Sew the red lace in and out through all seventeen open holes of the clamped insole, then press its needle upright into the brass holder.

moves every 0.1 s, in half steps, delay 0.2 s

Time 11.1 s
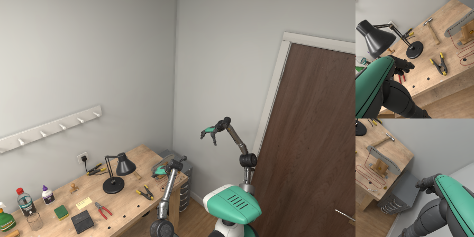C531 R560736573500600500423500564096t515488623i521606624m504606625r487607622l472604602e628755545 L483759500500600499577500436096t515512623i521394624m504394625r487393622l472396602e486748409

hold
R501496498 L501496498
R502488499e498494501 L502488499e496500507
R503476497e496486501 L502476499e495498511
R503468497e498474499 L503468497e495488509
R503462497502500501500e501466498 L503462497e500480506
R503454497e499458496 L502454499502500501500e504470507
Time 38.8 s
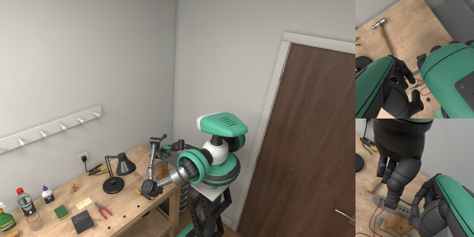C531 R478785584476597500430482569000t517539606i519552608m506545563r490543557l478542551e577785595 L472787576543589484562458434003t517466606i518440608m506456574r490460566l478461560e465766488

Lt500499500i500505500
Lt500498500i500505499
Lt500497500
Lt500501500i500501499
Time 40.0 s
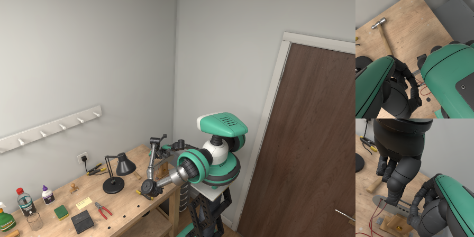C531 R478785584476597500430482569000t519538607i519551608m506545563r490543556l478542551e577785595 L472787576543589483562458434000t518461605i519449608m507456569r490460561l479460555e464766488

Lm500500497r500499497l500500498
hold
Lm500500497l500499498
Lr499499499
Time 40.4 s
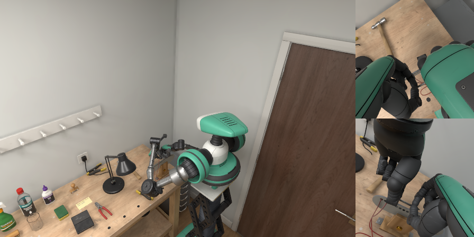C531 R478785584476597500430482569000t519538607i519551608m506545563r489543556l478542551e577785595 L472787576543589483562458434000t518461605i519449608m507456566r491459558l479460553e464766489

Rt501509495i502492494
Rt501500500i500499500 Lm500499499r499499499l500499499
Rt500499500i500501500
Rt500498500i500502500
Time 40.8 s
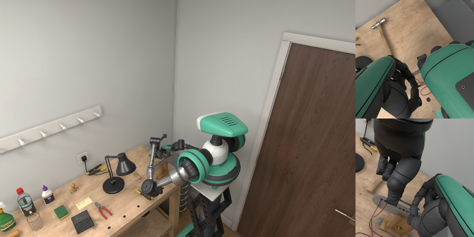C531 R478785584476597500430482569000t519538607i519551608m506545563r489543556l478542551e577785595 L472787576543589483562458434000t518461605i519449608m507456564r490458557l479459551e464766489

Rt500498500i500503500
Rt500497500i499503500
Rt500492500i499509500m500499504r500498503l500498502
Rt499493500m500498507r501497504l500499503
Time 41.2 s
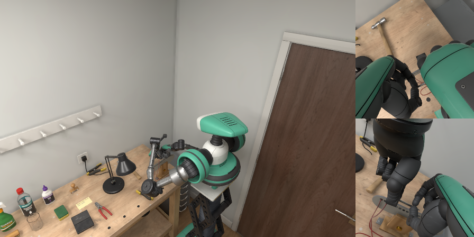C531 R478785584476597500430482569000t519536607i519554608m506545563r489543556l478542551e577785595 L472787576543589483562458434000t518461606i519449608m507455563r490458556l478458551e465766488

Rt499497500m500498507r500499506l501498506
Rt499501500m500500506r500500504
Rm500501504r500500502l500500503
Rm500501503r500500502l500500502
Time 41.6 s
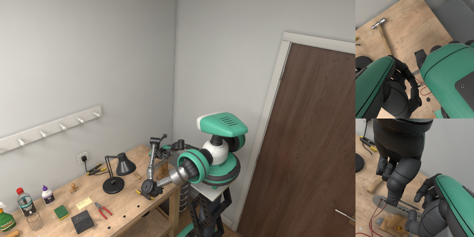C531 R478785584476597500430482569007t518530607i518562608m506542569r490540560l478540555e577785595 L472787576543589484562458434000t518461606i519449608m507455563r490458556l478458551e465766488

R502496501r500500502
R507490504r500500502
R509484511500498500500m500500501r500500502l501500501 L499500498501498498500
R510482517500494500500e506492524 L498500493499494496500
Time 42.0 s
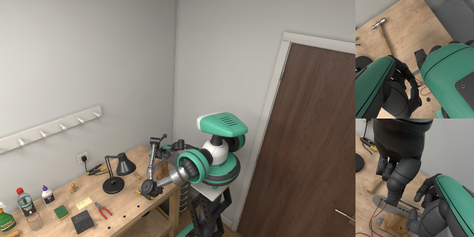C531 R478785584476597500430482569007t518531607i518562608m506543574r490541564l478539559e577785596 L472787576543589484562458434000t518461606i519449608m507455563r490458556l478458551e465766488

R502482523498488499500e507486537 L494502484500488494500
R493486527498480499500 L492504477501482490500
R484496527500472500500 L489504470500478484500
R480506528501466502500 L489504466501476480500
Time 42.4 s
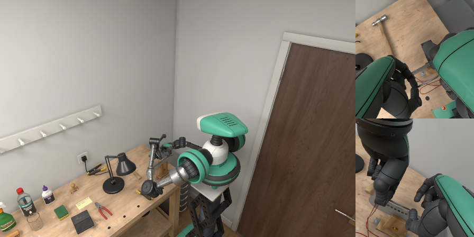C531 R479781588476597498426483565006t518531607i518562608m506543574r490541566l479539559e578783601 L472787573547587486565455438000t518461606i519449608m507455563r490458556l478458551e465767485

R478514527503464505500 L489506464502474478500
R477520525504464507500 L490506462502474478500
R477522525504464509500 L493504459502474476500
R479524525505464512500 L493504459502476476500
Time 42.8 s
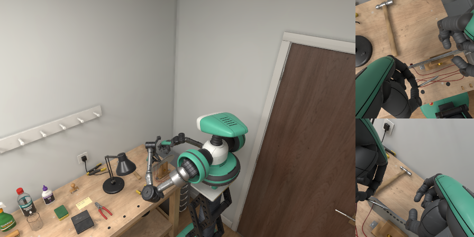C531 R475783593475597494413481545006t518531607i518562608m506543574r490541566l479539559e582781607 L470788567561579497568447449000t518461606i519449608m507455563r490458556l478458551e467768476

R479526525505464512500 L494506459503476474500
R477528523508464510500 L496508460503476474500
R478528519506464508500 L502510463500474475500
R478528511507464506500 L508512469498474477500
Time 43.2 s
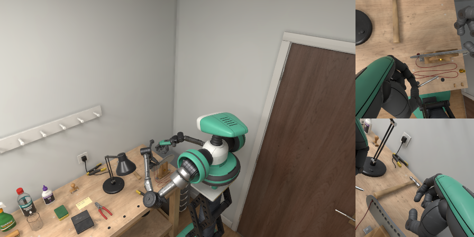C531 R471787597471595491406474523006t518531607i518562608m506543574r490541566l479539559e586779611 L469788560572569509566437459000t518461606i519449608m507455563r490458556l478458551e470769467

R479526502506466502500 L515514475496474476500
R479526494507466498500 L519518482496472478500
R479526484506464493500 L523522490495470480500
R481526478503462490500 L526524495493468481500
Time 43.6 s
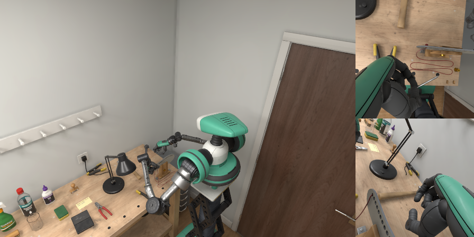C531 R466794600471595488405470494006t518531607i518562608m506543574r490541566l479539559e584774616 L471791553580554525560424473000t518461606i519449608m507455563r490458556l478458551e477770457

R482524474501464488500 L525526499492466483500
R480524474502464486500 L522526502492466485500
R480526474502464486500 L521526508491466487500
R480526474500464485500e437472487 L517524513491464487500
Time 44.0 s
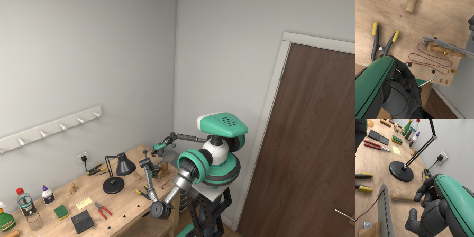C531 R462799595482597484408478469006t518531607i518562608m506543574r490541566l479539559e574769616 L476795553579546541554416491000t517461606i519449608m507455563r490458556l478458551e484773453

R480526474500466485500e436466485 L514526516491464487500
R482524476500466485500 L512526518491464487500
R486522475499468489500 L511526520491464487500
R491520473498472491500 L511526522493464488500
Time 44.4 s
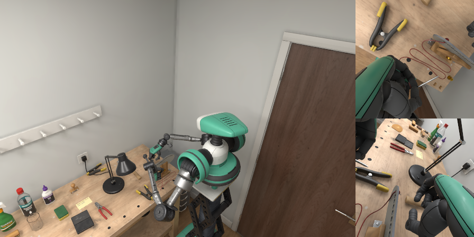C531 R458805589497598481417487446006t518531607i518562608m506543574r490541566l479539559e560763613 L479801557570542558546411509000t517461606i519449608m507455563r490458556l478458551e489776453

R495516474499478496500 L509526521495468488500
R501510480501484498500 L505524520497472489500
R506506485 L501518519498478491500
R506500491500496500500 L497512518500484494500
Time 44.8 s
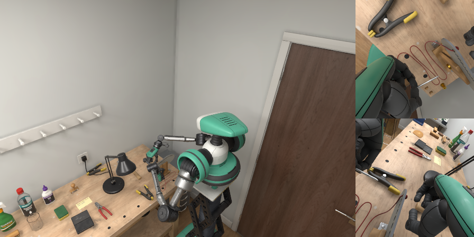C531 R457809584506598481428491431006t518531607i518562608m506543574r490541566l479539559e552760607 L481806561558539572533409523000t517461606i519449608m507455563r490458556l478458551e494780455

R505500495 L494506513499492496500
R502500499500500500500 L496502507
R501500498
hold
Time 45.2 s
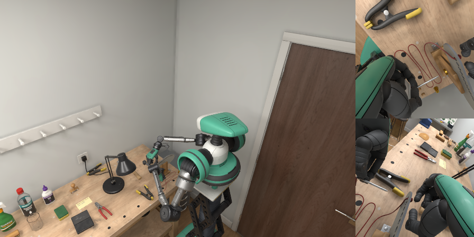C531 R458809582506598481430491429006t518531607i518562608m506543574r490541566l479539559e553761607 L480808565553537577527407526000t517461606i519449608m507455563r490458556l478458551e495782458

hold
L500500500
Lt503485491i503515489r500499499
L498500501
R499500502 L495500503
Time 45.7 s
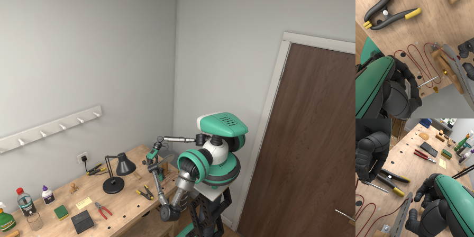C531 R458809582507598481430491429006t518531607i518562608m506543574r490541566l479539559e553761607 L480808565553537577527407526000t518461606i519449608m507455563r490458556l478458551e495782458

L491500510
R499500502502498501500 L485502517499502498500
L480502520497504497500
L478500521
